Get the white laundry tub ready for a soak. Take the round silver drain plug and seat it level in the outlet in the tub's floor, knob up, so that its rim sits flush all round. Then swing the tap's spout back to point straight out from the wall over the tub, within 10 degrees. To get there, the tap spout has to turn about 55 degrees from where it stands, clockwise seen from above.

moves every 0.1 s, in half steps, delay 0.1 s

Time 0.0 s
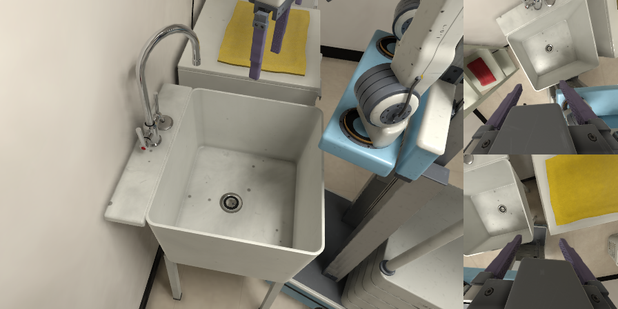C552 R562616492500600500548500587080e626529466 L522590375500600500548500588080e595528382

hold
R500506500 L500506500
R500520500e500518500 L500520500e500518500
R500538500e500536500 L500538500e500536500
R500552500e500552500 L500554500e500552500
R500556500e500556500 L500556500e500556500
R500552500e502554500 L500552500e500556500
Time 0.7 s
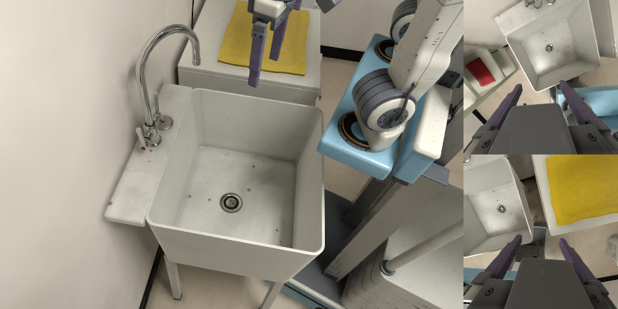C552 R562623491500600500548500587080e626536466 L522598375500600500548500588080e595535382

R500538500e502544498 L500536500e500544500
hold
hold
hold
hold
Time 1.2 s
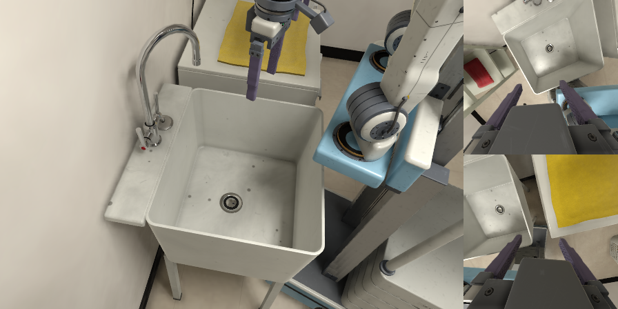C552 R561628492500600500548500587080e626541466 L522602375500600500548500588080e595541382

hold
L495510507500502502500
L486524518499504506500
L473546534499506514500
L460564547500508522500
L450578560502506531500
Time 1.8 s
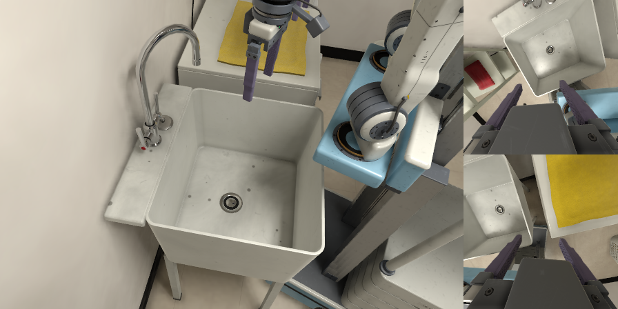C552 R562628491500600500548500587080e626541466 L518609379494600500551504586080e595541382

L443586566505506538496
L440586568509502540500
L443584566510500543494
L443580564514496543500
L445576565516494544493
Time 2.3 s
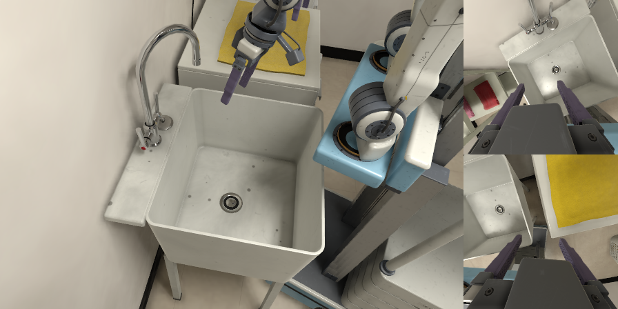C552 R561628491500600500548500587080e626541466 L507625392469595504550513585070e595541381

L447576565521494541500
L447576565521494539491
L447578567525492537500
L444582571526492535493
L443586573527490530500
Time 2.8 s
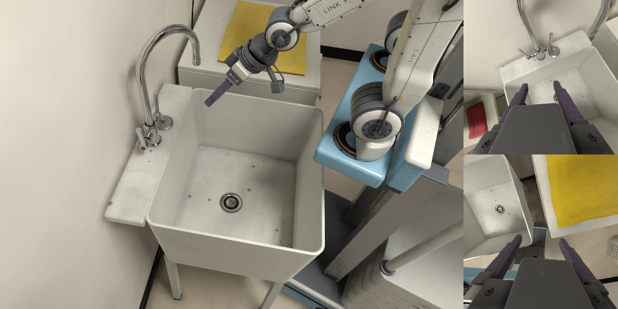C552 R562628492500600500548500587080e626541466 L495641406444581515542513590047e582541384

L445590575524488525495
L445592575519484516500
L446596571513482507500
L443598566510482502500
L441598564508482500500
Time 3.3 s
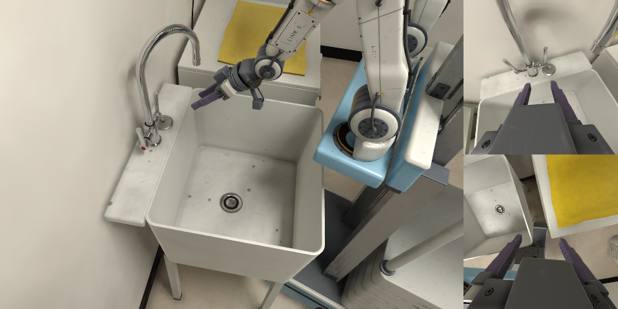C552 R562628491500600500548500587080e626541466 L482663422432571518530504595042e554551398

L438598559508482501500
L431596552506484501500
L429592541504488501500
L431584532504492501500
L443564520
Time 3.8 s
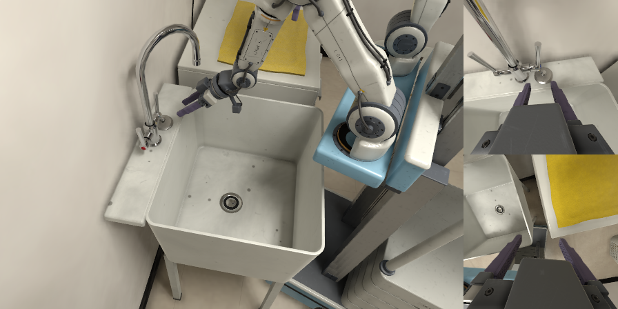C552 R561628492500600500548500587080e626541466 L470681432430570514520501598042e535569412

L459544513502498500500
L477522506
hold
hold
hold
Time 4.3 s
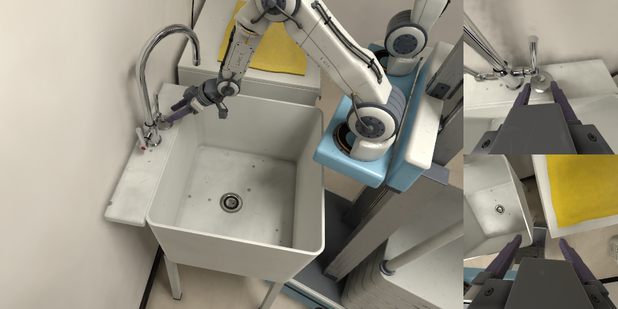C552 R562628492500600500548500587080e626541466 L463689435429570514519500598042e530576414

L489510502
L478522506
L466536508
L459542511
L464536509
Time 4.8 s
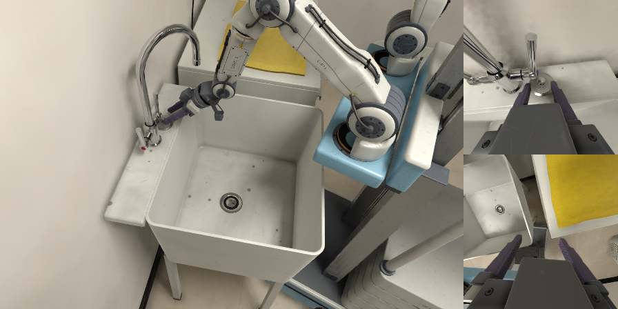C552 R562628492500600500548500587080e626541466 L458694436429570514519500598042e527581415

L472528507
L485514503
hold
hold
L500500500500500500460
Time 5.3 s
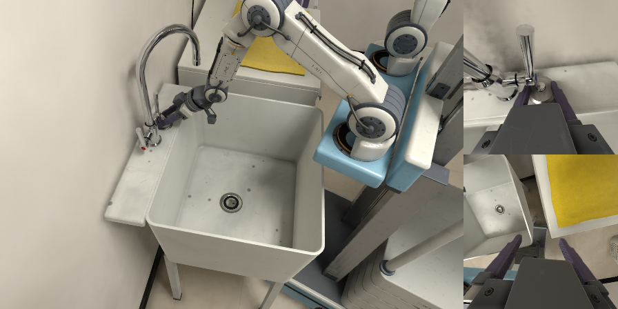C552 R562628491500600500548500587080e626541466 L454697437429570514519500598042e525585415

L500500500500500500460
L500500500500500500468
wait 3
L509492498
L522484494
L541474487500502500500
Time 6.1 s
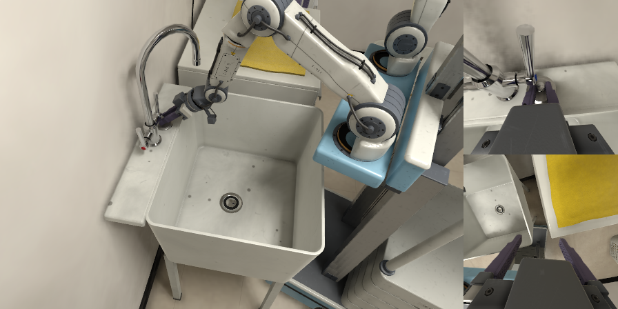C552 R561628492500600500548500587080e626541466 L456696436430570514519500598019e525584415

L559472479
L582472463500502500500
L599478450500502500500
L609488441500504500500
L609506439500506500500
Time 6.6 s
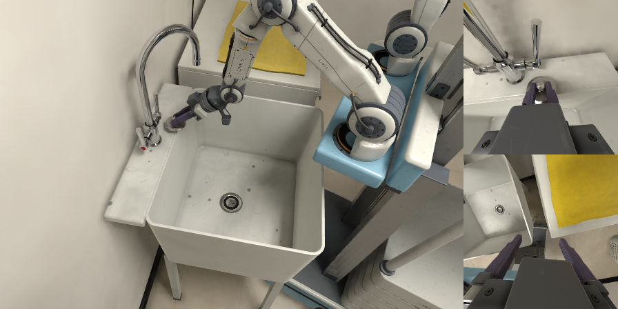C552 R562628491500600500548500587080e626541466 L473691429430569515521500598019e530575412

L605532443500506500500
L597560449500506500500
L584586457500508500500
L572602465500510500500
L563610469500510500500
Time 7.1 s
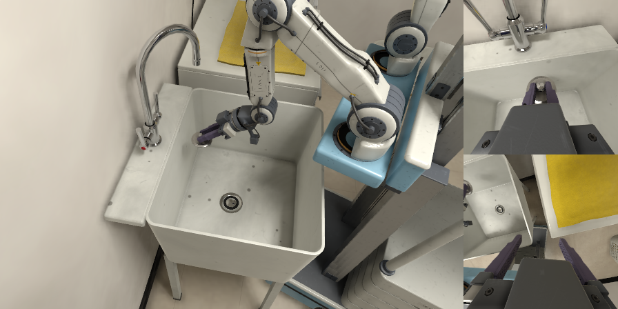C552 R562628492500600500548500587080e626541466 L491701419430569518525500597019e522588413

L560612473500510500500
L558614474500508500500
L556614472500508500500
L556614472
L556614472500504500500
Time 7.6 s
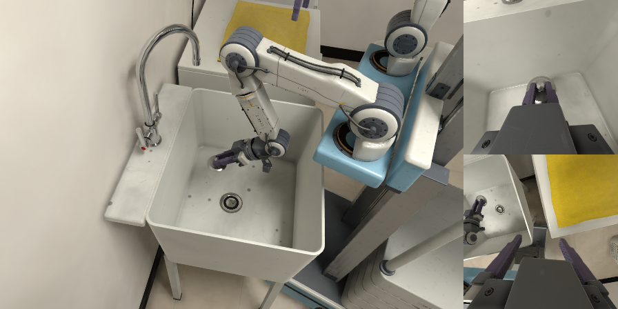C552 R562628492500600500548500587080e626541466 L503725413432569523531500595019e513621411

L554616474
L549618477
L543622480
L534622484
L525612488
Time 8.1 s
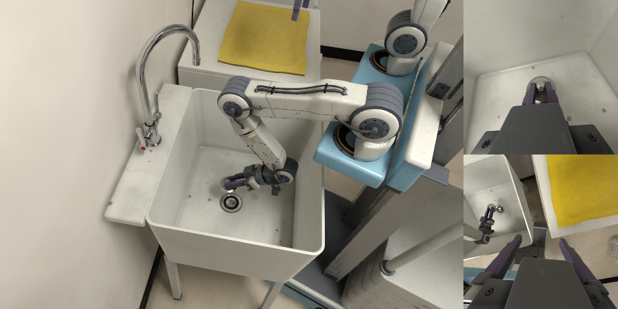C552 R562628492500600500548500587080e626541466 L513751408432569524533500595019e516651407

L516596491
L509572496
L503552496
L500528500
L500512500
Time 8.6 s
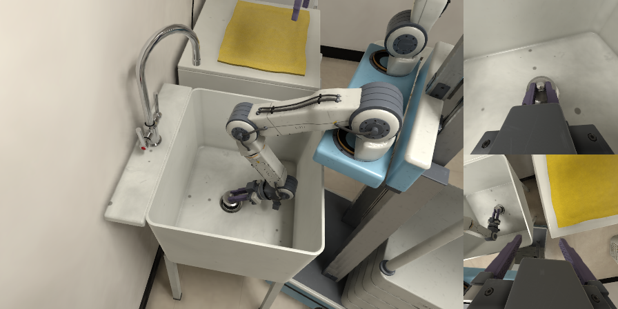C552 R562628492500600500548500587080e626541466 L516768406432569523533500595019e521663404

hold
hold
hold
L500510500
L500518500
L502526500
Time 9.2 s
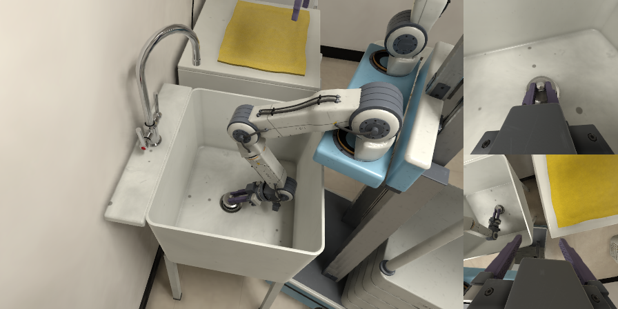C552 R562628492500600500548500587080e626541466 L516770406432569523533500595019e522664404

L502526500
L502524500
L502522500
L502522500
L502522498
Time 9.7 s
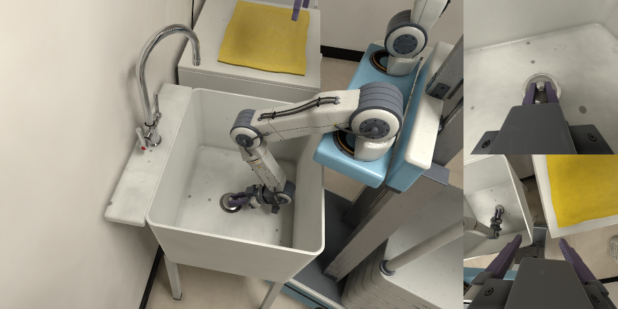C552 R562628491500600500548500587080e626541466 L516775407432569524533500595019e524668404

L504528499
L505534497499500496500
L507536497
hold
hold
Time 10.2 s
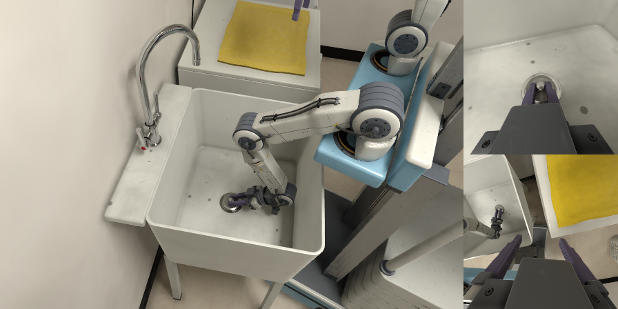C552 R562628491500600500548500587080e626541466 L516775407429566524532500595020e525670403

hold
L504520499
L504510499496500489516
L502508498
hold
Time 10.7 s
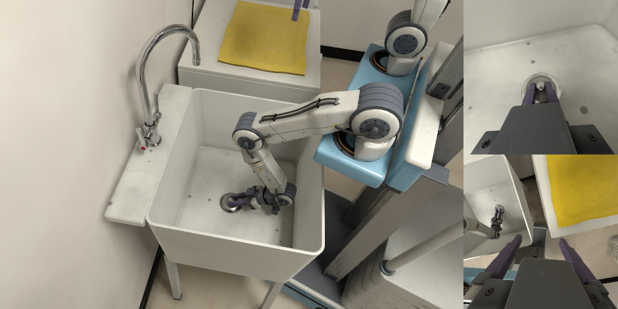C552 R562628492500600500548500587080e626541466 L516775407431568524532500595036e524669404

hold
L502504498
L504492499
L506474499
L506440499500500498500
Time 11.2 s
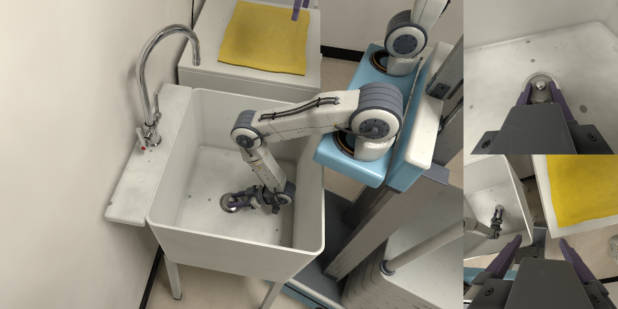C552 R561628491500600500548500587080e626541466 L517774406432570523532500595036e523667404

L508410501503498494500
L502386511506496491500
L496376520509492485500
L488372530510490480500
L485372536511488476500
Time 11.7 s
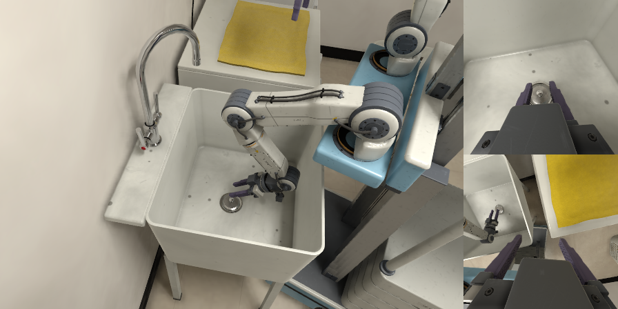C552 R561628492500600500548500587080e626541466 L517749410438575524528492596036e515646410

L481374537511484474500
L483376537511482472504
L481376537512478470500
L483374537510478467504
L481374537508474467500
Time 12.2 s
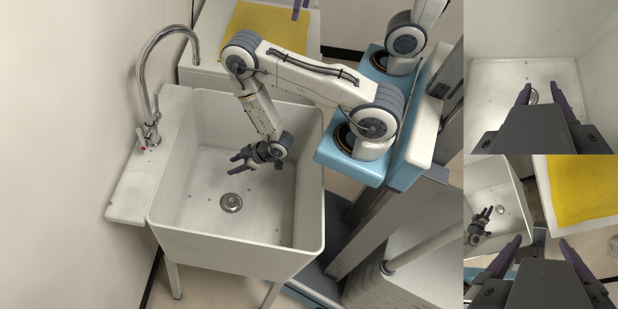C552 R561628492500600500548500587080e626541466 L513722418452585522510480597043e517605415

L483374537506472467503
L483374537506470467500
L483376535504468468500
L483376534502468468500
L483376534500466467505
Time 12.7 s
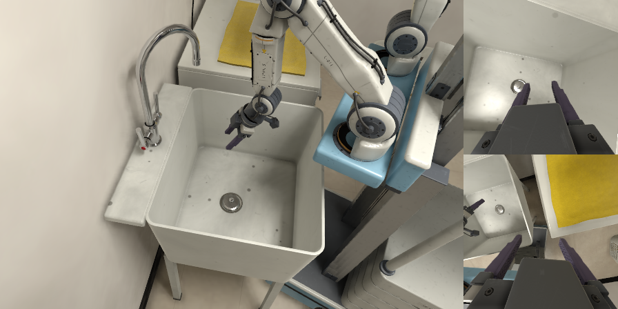C552 R562628492500600500548500587080e626541466 L509699425467593517486477596046e537566410

L485374534498466469500
L485372534497466471500
L485372534495466473500
L485372536495466473504
L485372536493466474500
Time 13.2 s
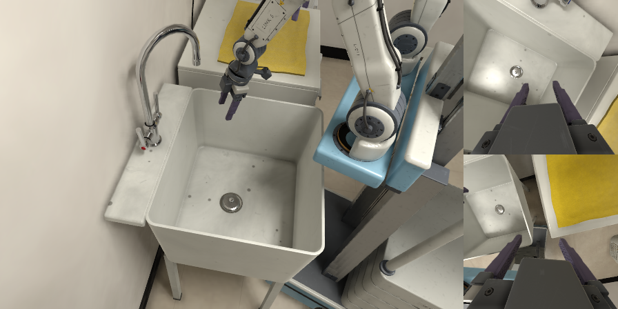C552 R562628491500600500548500587080e626541466 L505672432484598510458484590055e555551402

L483372534492468476500
L483372534492470480500
L481374535491472482500
L480374539493476484500
L476376542494478489500
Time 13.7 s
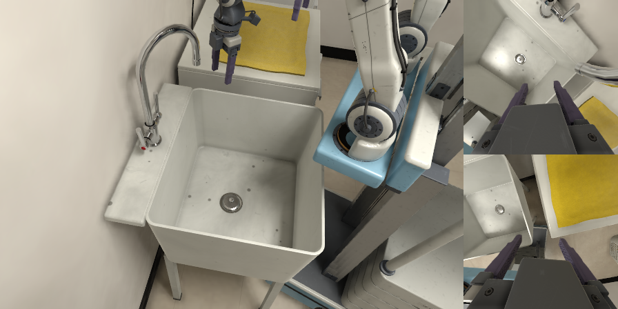C552 R562628492500600500548500587080e626541466 L501644440497600502438496579055e559549402

L472380550495486493500
L464392558497492495500
L447428567
L429470564500498498500
L425512533500494500500
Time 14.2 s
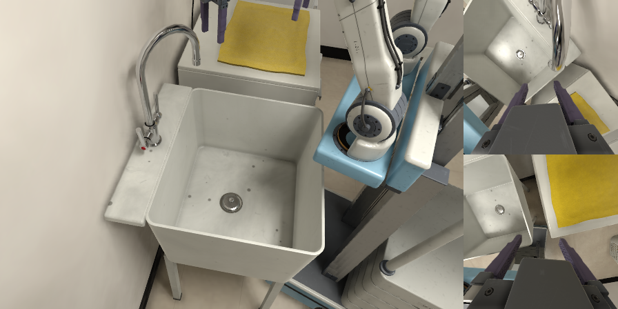C552 R562628492500600500548500587080e626541466 L492624452500600500433500574055e551555409

L430534495500490500500
L446536471500488500500
L461528470
L479518482502494500500
hold
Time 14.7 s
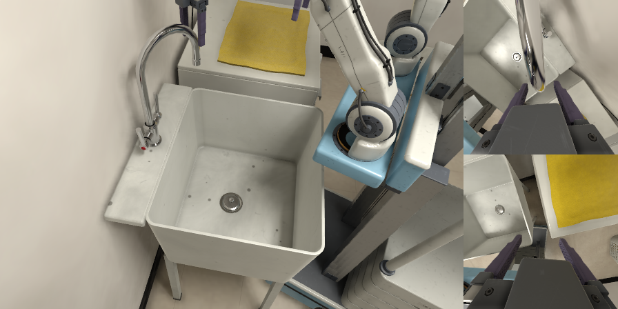C552 R562628492500600500548500587080e626541466 L481630449500600500428500569055e543562411

hold
hold
hold
L500500500500500502466
hold
hold
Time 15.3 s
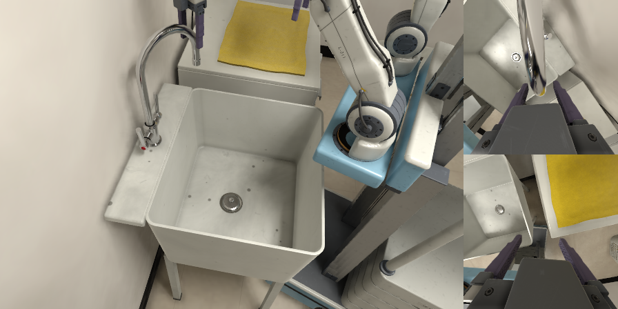C552 R562628492500600500548500587080e626541466 L481631449500600500428500569024e543561410

L500498500
L503498496500504500500
L507498493500508500500
L516498483500516500500
L526498472500524500500
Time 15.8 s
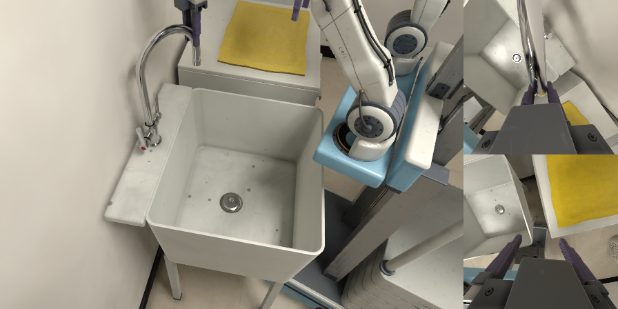C552 R561628492500600500548500587080e626541466 L482631448500600500431500572023e544560409

L532498459500532500500
L538498450500540500500
L537498444500542500500
L534498439500544500500
L530498437500544500500
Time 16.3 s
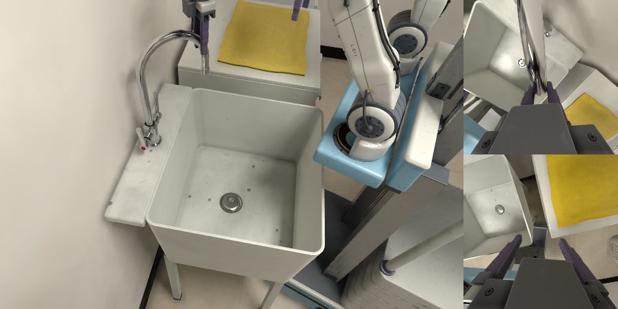C552 R562628492500600500548500587080e626541466 L490631437500600500456500590023e552553403

L526498436500544500500
L521498433500544500500
L517498432500544500500
L513498431500544498500
L509498430500544498500
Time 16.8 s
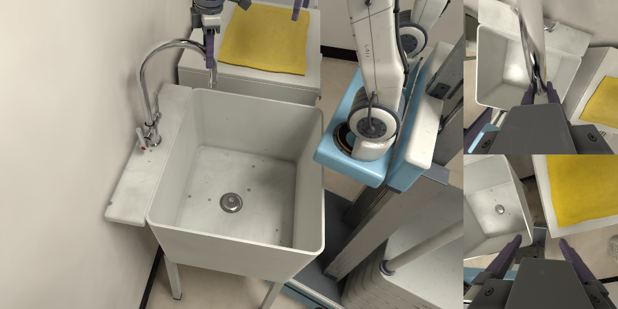C552 R562628492500600500548500587080e626541466 L494631423500600500488500599023e559548395

L504498434500542498500
L500498437500540500500
L498498447500534500500
L497498461500526500500
L497498475500516500500
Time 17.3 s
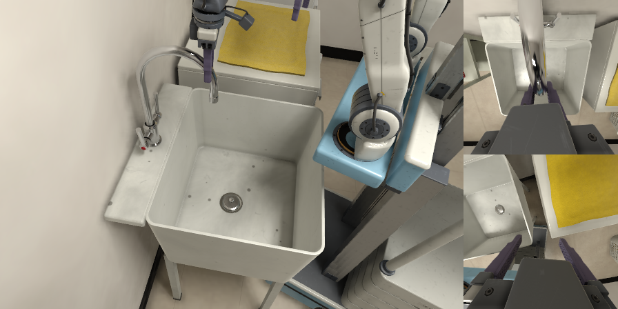C552 R561628491500600500548500587080e626541466 L494631412500600500513500599023e562546390

hold
hold
hold
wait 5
L500496500500500500527
hold
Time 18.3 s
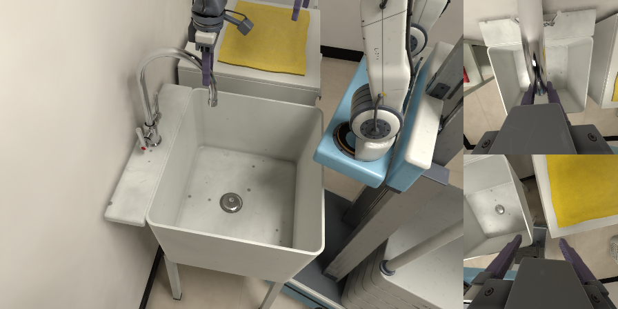C552 R562628492500600500548500587080e626541466 L494631410500600500517500599025e562546390

hold
hold
L500494500500500498504
L500482500
L504460499500500500511
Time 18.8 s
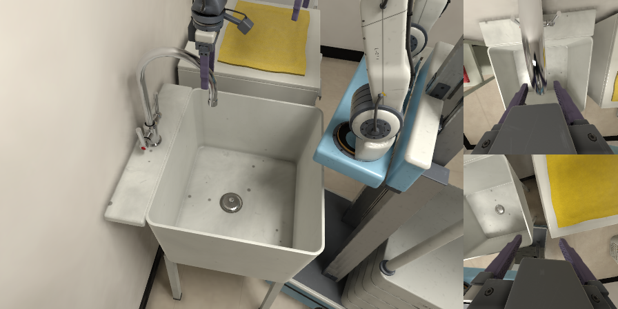C552 R562628492500600500548500587080e626541466 L494630410500600500517500599054e562546390

L515434497
L532422494500500500511
L554426492
L563444490500500500504
L559462491
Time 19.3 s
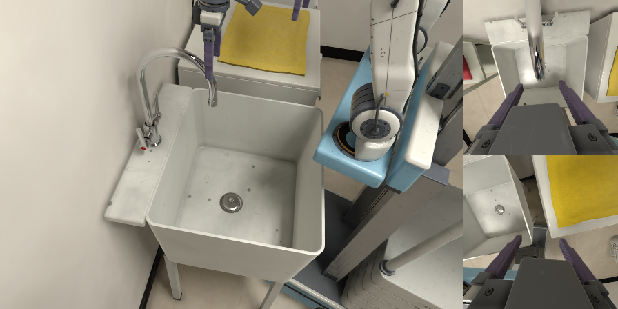C552 R561628492500600500548500587080e626541466 L500617409500600500517500599080e571543387

L540480493
hold
hold
L502498500
hold
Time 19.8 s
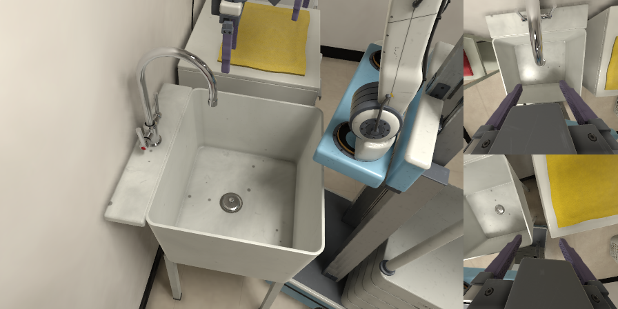C552 R561628492500600500548500587080e626541466 L506613408500600500517500599080e576542386

hold
hold
hold
hold
hold
